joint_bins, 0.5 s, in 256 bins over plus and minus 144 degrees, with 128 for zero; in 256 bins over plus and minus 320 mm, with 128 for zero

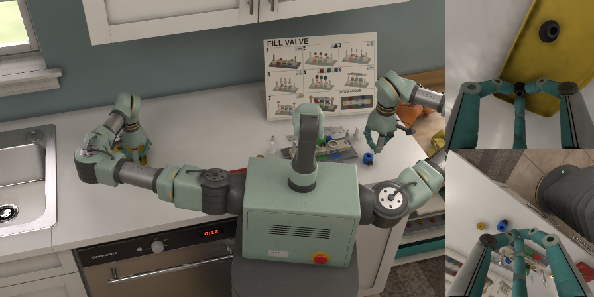R joints 112 53 -100 120 -110 110 93, 411 -249 139, 0 0 -100, -45 89 0, 3, tips 0 -9 146, 9 5 146, -8 4 146. L joints 77 81 -80 93 -125 106 55, 402 548 11, -1 0 -100, 22 98 -1, 20, tips 0 18 133, 15 -10 132, -16 -9 132. Torso joints 370. Base. Camera -871 69 1312, 72 10 -69, 12 -99 -2

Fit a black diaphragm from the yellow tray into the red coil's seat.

128 128 128 128 128 128 128 0 128 128 128 128 128 128 128 128 128 128 128 128 128 128 128 128 12 128 125 128 126 130 128 130 129 128 128 128 128 128
